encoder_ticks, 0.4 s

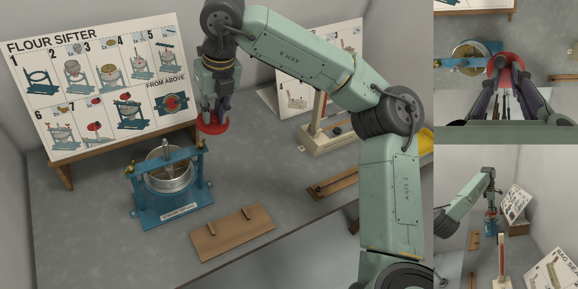R joints 50 115 -67 86 -68 110 58, 725 -13 295, 7 -1 -100, -22 -98 0, 22. Torso joints 594. Base. Camera 343 288 756, 50 -42 -76, -60 -80 4
2613,3358,1280,3022,1272,3301,2703,22,594,0,0,2048

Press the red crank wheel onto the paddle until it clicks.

2455,3357,1282,2933,1254,3325,2389,9,594,0,0,2048
